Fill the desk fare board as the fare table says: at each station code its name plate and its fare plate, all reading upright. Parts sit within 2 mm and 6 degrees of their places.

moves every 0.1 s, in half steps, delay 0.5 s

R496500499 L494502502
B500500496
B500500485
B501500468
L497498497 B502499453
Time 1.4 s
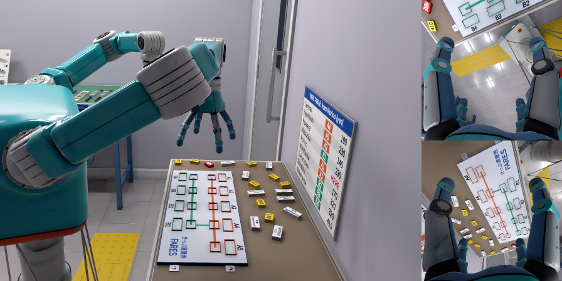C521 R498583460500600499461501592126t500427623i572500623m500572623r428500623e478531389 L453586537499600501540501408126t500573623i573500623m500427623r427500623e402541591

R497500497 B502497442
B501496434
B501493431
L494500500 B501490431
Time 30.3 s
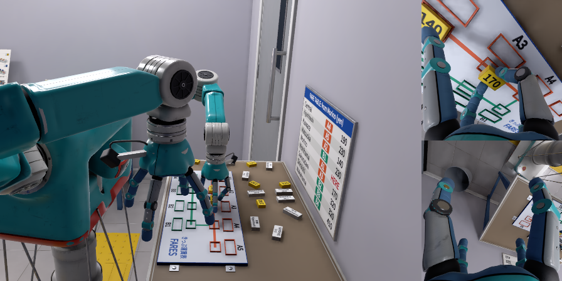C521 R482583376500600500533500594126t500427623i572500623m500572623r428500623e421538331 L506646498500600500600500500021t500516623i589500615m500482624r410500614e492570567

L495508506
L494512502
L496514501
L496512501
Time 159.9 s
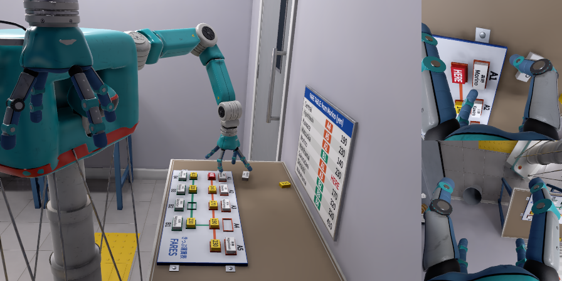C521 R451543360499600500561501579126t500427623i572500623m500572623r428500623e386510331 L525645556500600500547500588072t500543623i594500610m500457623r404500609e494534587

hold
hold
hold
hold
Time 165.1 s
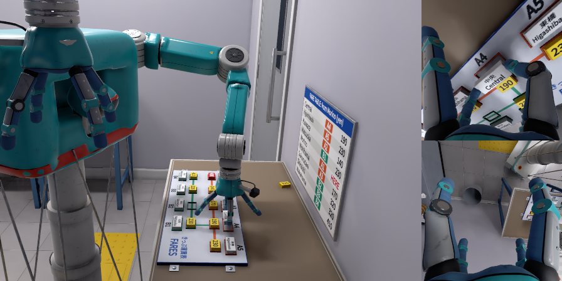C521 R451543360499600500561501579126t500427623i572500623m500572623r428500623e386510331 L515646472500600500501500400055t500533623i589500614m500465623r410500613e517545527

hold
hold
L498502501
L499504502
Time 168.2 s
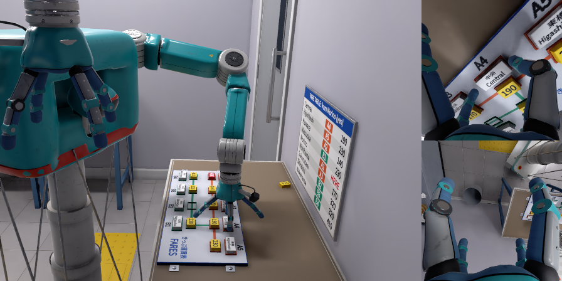C521 R451543360499600500561501579126t500427623i572500623m500572623r428500623e386510331 L516648473500600499502499400068t500541623i596500608m500459623r404500609e517546528

L569498598500420500500e488492571
L570498600500420500500
L572496600500420500500
L569498598500420500500
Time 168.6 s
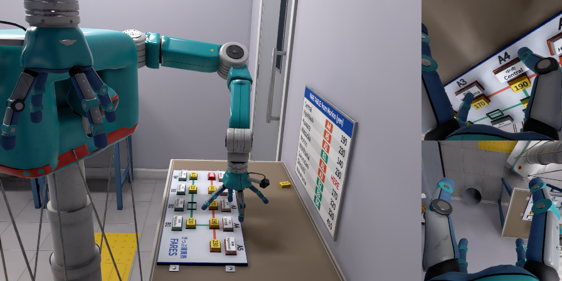C521 R451543360499600500561501579126t500427623i572500623m500572623r428500623e386509331 L524644484500600500533499406108t500561624i596500608m500440624r404500609e517543540

L569498598500420500500
L569500596500422500500
L566504593500426500500
L555506578500438500500
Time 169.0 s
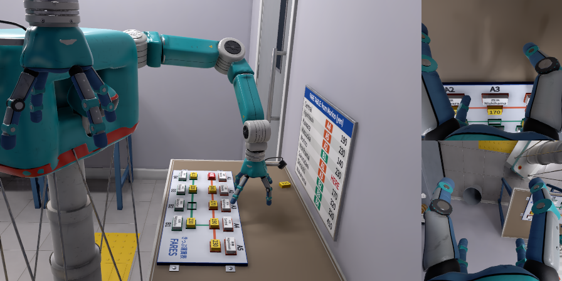C521 R451543360499600500561501579126t500427623i572500623m500572623r428500623e386509331 L540644506500600500580500441114t500564623i596500608m500437624r404500609e514542554

L541506561500452500500
L523504535501470498500
L508500514501486498500
L501498504
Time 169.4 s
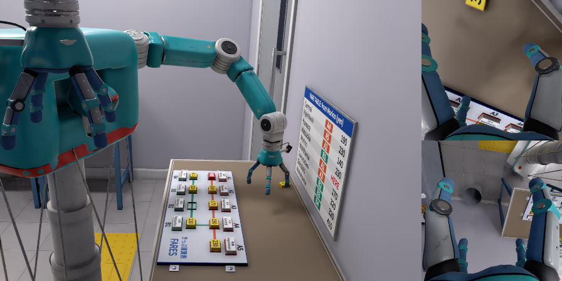C521 R451543360499600500561501579126t500427623i572500623m500572623r428500623e386509331 L556645527500600500600500496114t500564623i596500608m500437623r404500609e511545561

L498498501
L498498499500500500500
hold
hold
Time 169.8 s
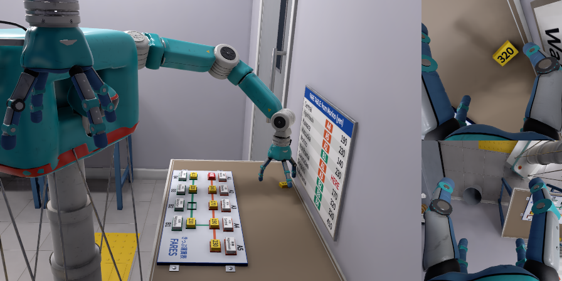C521 R451543360499600500561501579126t500427623i572500623m500572623r428500623e386509331 L564647538500600500596500528114t500564623i596500608m500437623r404500609e511548561

L495508497
L496520499500498500500
L498524499
L498522499
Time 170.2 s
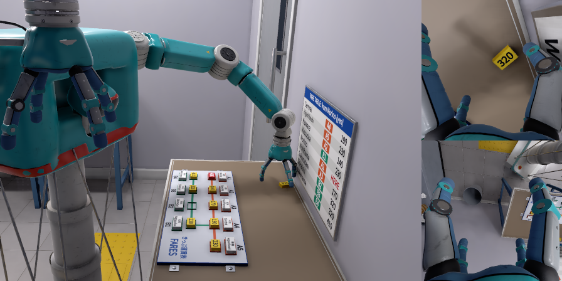C521 R451543360499600500561501579126t500427623i572500623m500572623r428500623e386509331 L564647539500600500596500529114t500564623i596500608m500437623r404500609e511548561

L496516499
L496510499t500495500m500503500
L497506497t500487500m500511500
Lm500511500
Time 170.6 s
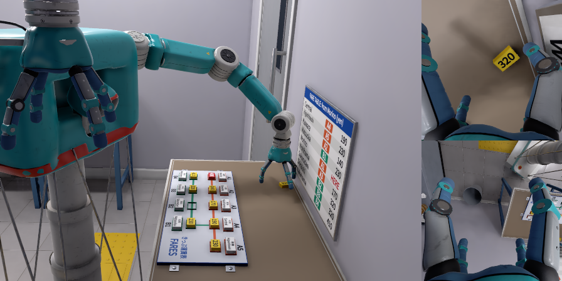C521 R451543360499600500561501579126t500427623i572500623m500572623r428500623e386509331 L564650539500600500596500530114t500564623i596500608m500437623r404500609e511551559

L498496499t500492500m500511500
Lt500496500m500511500
Lt500497500m500511500
Lt500495500m500511500
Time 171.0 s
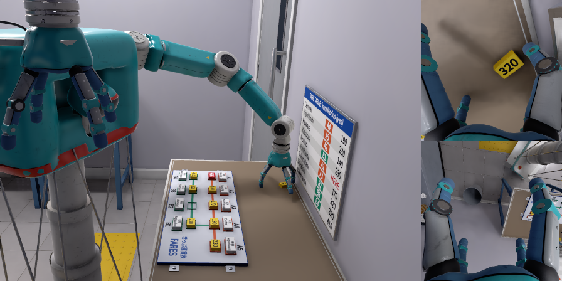C521 R451543360499600500561501579126t500427623i572500623m500572623r428500623e386509331 L564654539500600500596500529110t500561624i596500608m500438624r404500609e511554558

Lt500493500m500512500
Lt500492500m500512500
Lt500492500m500512500
Lt500488500m500513500
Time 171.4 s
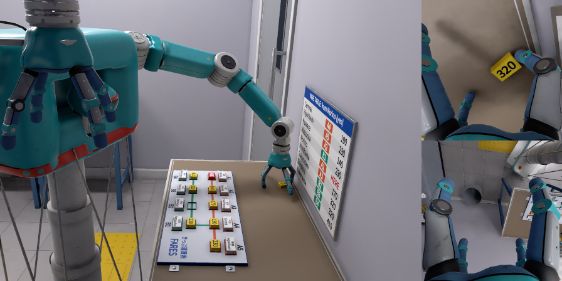C521 R451543360499600500561501579126t500427623i572500623m500572623r428500623e386509331 L564654539500600500596500530085t500550624i596500608m500452624r404500609e511554558

Lt500488500m500513500
Lt500487499m500506499
Lt500487499m500507499
Lt500495500m500504499
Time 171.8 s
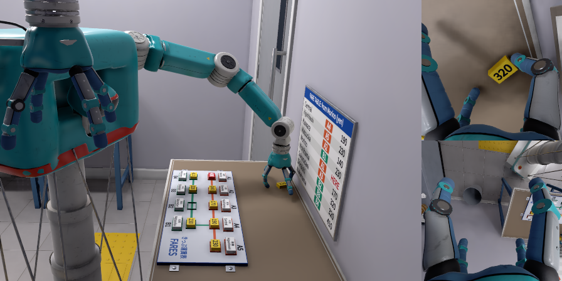C521 R451543360499600500561501579126t500427623i572500623m500572623r428500623e386509331 L564654539500600500596500530064t500543624i596500608m500466624r404500609e511554558

Lt500500499i499500501m500506498r502500502
L496496499r503500503
L496490499t500498499i498500502m500506499r504500503
L496480499r504500503
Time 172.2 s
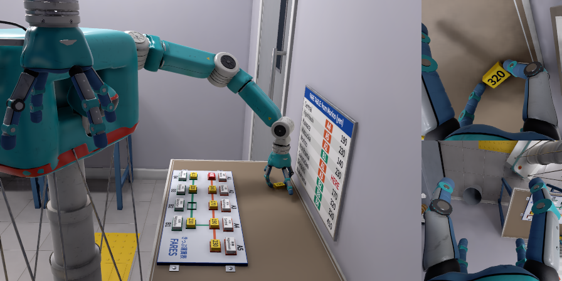C521 R451543360499600500561501579126t500427623i572500623m500572623r428500623e386509331 L564654539500600500596500530037t500528623i596500608m500478623r404500609e511554558

L494466495500502500500i498500502
L488458493500506500500i497500502r502500501
L472458483500518500500
L452466473500532500500i497500502
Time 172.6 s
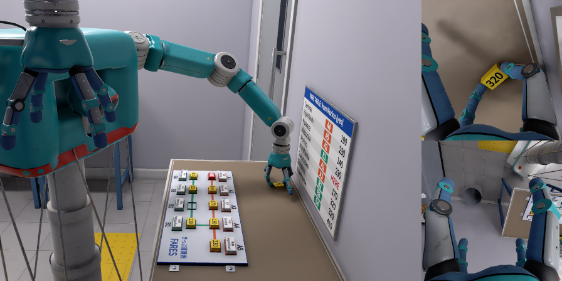C521 R451543360499600500561501579126t500427623i572500623m500572623r428500623e386509331 L564654539500600500596500530034t500527623i595500609m500480623r406500610e511554558

L430480461502548499500e492458523
L413492453502560499500
L403498448500566500500
L400498447500568500500
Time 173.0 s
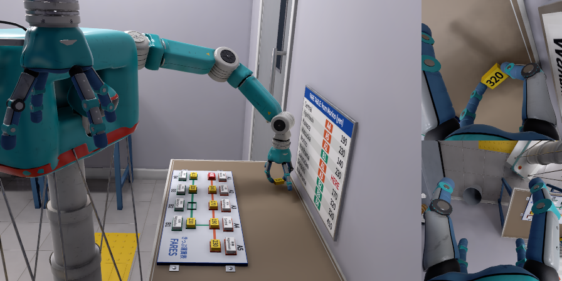C521 R451543360499600500561501579126t500427623i572500623m500572623r428500623e386509331 L563647538500600500596500526033t500527623i592500611m500480624r410500613e510547562

L400498445501568502500
L399498443501568502500
L399498443500570500500
L400498445500570500500e510502478
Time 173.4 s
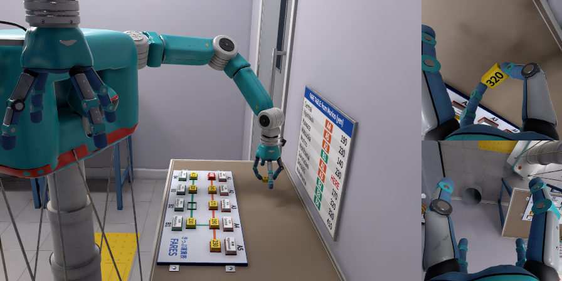C521 R451543360499600500561501579126t500427623i572500623m500572623r428500623e386510331 L547644530501600500599499488033t500527623i590500613m500480624r410500613e509539566

L400500447500568500500e514504469
L400500445501568502500
L402502446501568502500
L405506449500564500500
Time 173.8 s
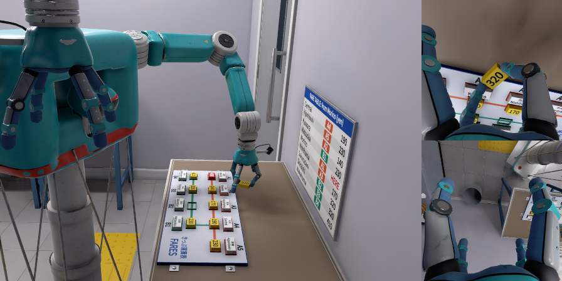C521 R451543360499600500561501579126t500427623i572500623m500572623r428500623e386510331 L526644518500600500581500441033t500527623i590500613m500480624r410500613e510537565

L420508457500554500500
L437508465500542500500
L460504479500526500500e505512474
L480502489500512500500
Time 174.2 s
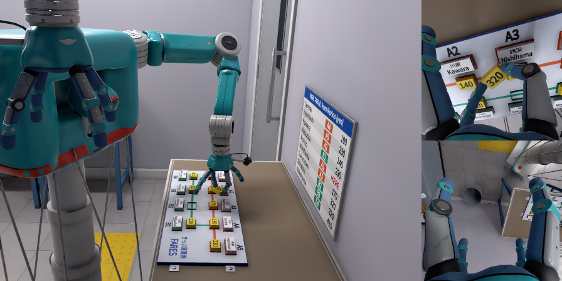C521 R451543360499600500561501579126t500427623i572500623m500572623r428500623e386510331 L505644507500600500540500408033t500527623i590500613m500480624r410500613e513540556

hold
L496500499
hold
hold
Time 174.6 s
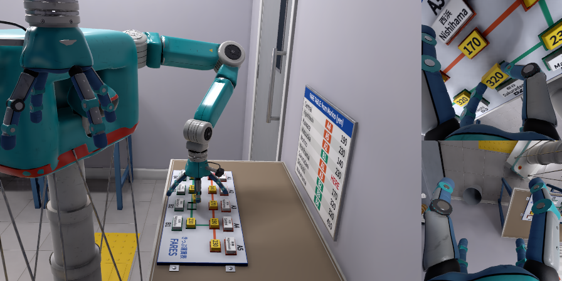C521 R451543360499600500561501579126t500427623i572500623m500572623r428500623e386510331 L489646499500600499504499400033t500527623i590500613m500480624r410500613e515545546

hold
hold
L499498498
hold
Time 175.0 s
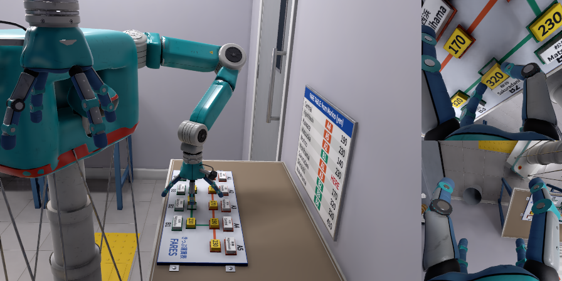C521 R451543360499600500561501579126t500427623i572500623m500572623r428500623e386510331 L488646498500600499501499400033t500527623i590500613m500480624r410500613e516545545

L499498498
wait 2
L499502504502508499500
L500504508502512499500
L500508506500508500500
L501510502500504500500
L498512501
L498512499
L498510499
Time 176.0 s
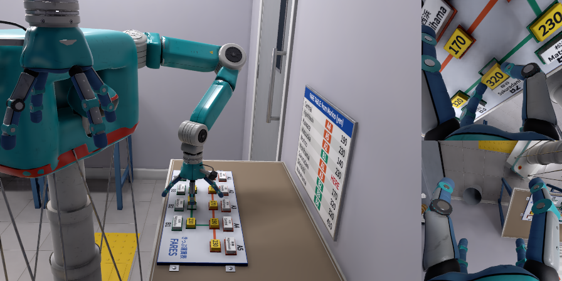C521 R451543360499600500561501579126t500427623i572500623m500572623r428500623e386510331 L488647499500600500497500400033t500527623i590500613m500480624r410500613e516545545

L499508498
hold
L498502499t500498499
Lt500499500m500501500
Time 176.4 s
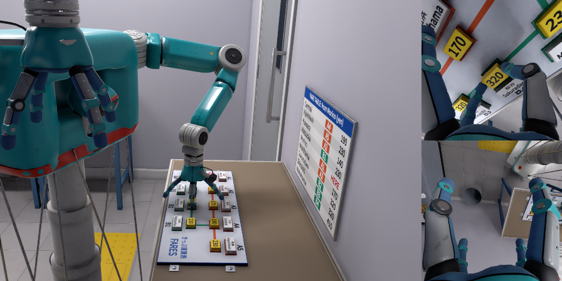C521 R451543360499600500561501579126t500427623i572500623m500572623r428500623e386510331 L488649500500600500495500400033t500527623i590500613m500480624r410500613e515547545

Lt500501500m500499500
Lt500502500m500498500
Lt500503500m500496500
Lt500504500m500495500
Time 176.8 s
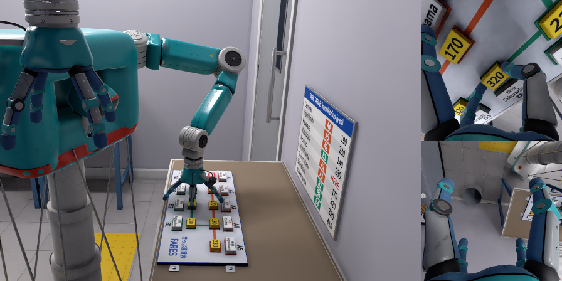C521 R451543360499600500561501579126t500427623i572500623m500572623r428500623e386510331 L488651500500600500494500400033t500527623i590500613m500481624r410500613e515548545

Lt500506500i503500498m500488500r497500498
Lt500503500i504500497r496500497
Lt500500499m500493499r495500496
Li503500497
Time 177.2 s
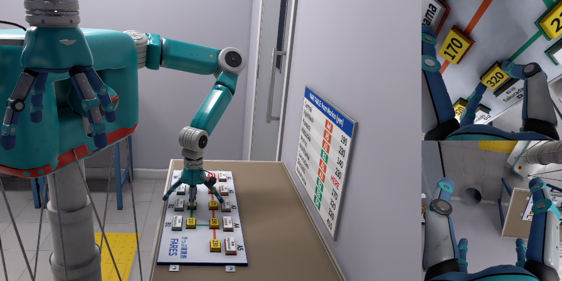C521 R451543360499600500561501579126t500427623i572500623m500572623r428500623e386510331 L488651500500600500495500400036t500529623i590500613m500479624r410500613e515548545

L498494499t500498500i503500498
L498476499i502500499
L499448498e502456514
L501406502e500422527
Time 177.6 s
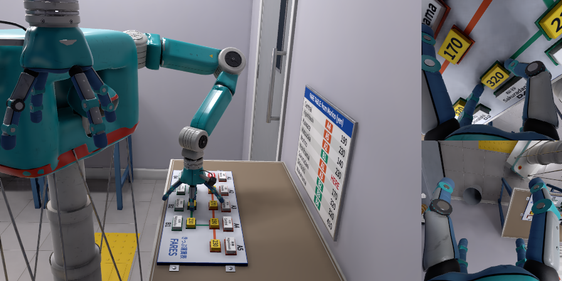C521 R451543360499600500561501579126t500427623i572500623m500572623r428500623e386510331 L488651500500600500495500400052t500534624i593500611m500469624r408500611e515548545

L502376508t500505500m500496500e492394544
L512380526t500513500m500487500e477396570
L523404549500500500500t500520500m500480500e460410587
L535446575t500520500m500479500
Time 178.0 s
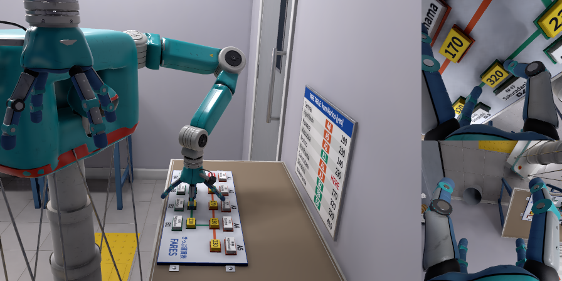C521 R451543360499600500561501579126t500427623i572500623m500572623r428500623e386510331 L488648500500600500495500400051t500532623i597500608m500468623r405500609e516544546

L543482594m500486500
L547498607
L545498614e411496613
L537498616e403502607
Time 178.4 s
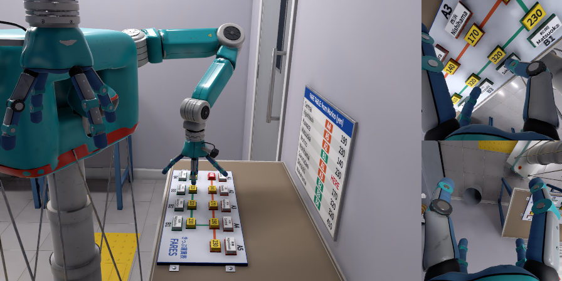C521 R451543359499600500561501579126t500427623i572500623m500572623r428500623e386510331 L491624504500600500495500400066t500540623i596500609m500461623r405500609e512523558

L530498620e401500588
L522498621
L512498622
L503498622
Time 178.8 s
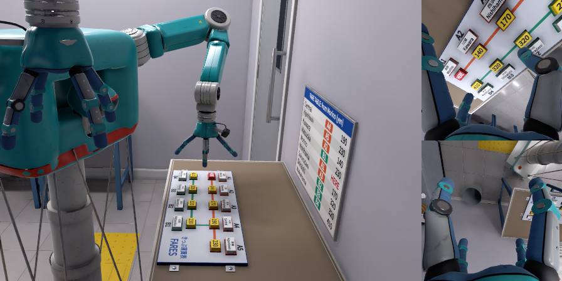C521 R451543360499600500561501579126t500427623i572500623m500572623r428500623e386510331 L501620525500600499495499400099t500556623i596500609m500444623r405500609e496518581

L497498622
L490498620
L486498613
L485496594
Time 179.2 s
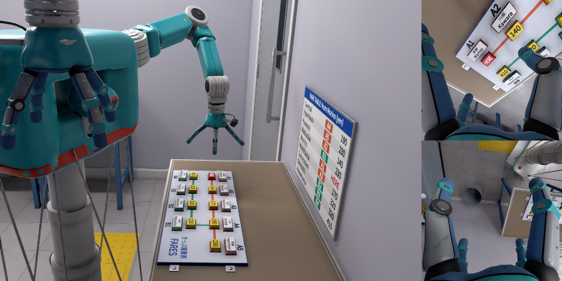C521 R451543360499600500561501579126t500427623i572500623m500572623r428500623e386510331 L507620551500600499495499400100t500557623i596500609m500444623r405500609e476517597

L488496572
L492498544
L495498518
L497498503
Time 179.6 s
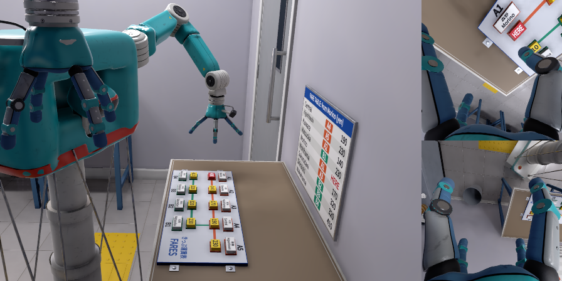C521 R451543360499600500561501579126t500427623i572500623m500572623r428500623e386510331 L507620577500600499495499400100t500557623i596500609m500444623r405500609e459515604

L498498499
hold
hold
hold
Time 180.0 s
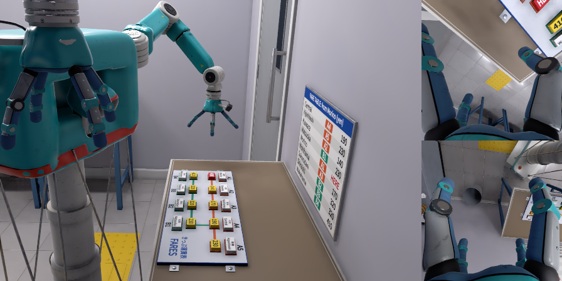C521 R451543360499600500561501579126t500427623i572500623m500572623r428500623e386510331 L505620591500600499495499400100t500557623i596500609m500444623r405500609e455514605

hold
hold
L496496495
hold
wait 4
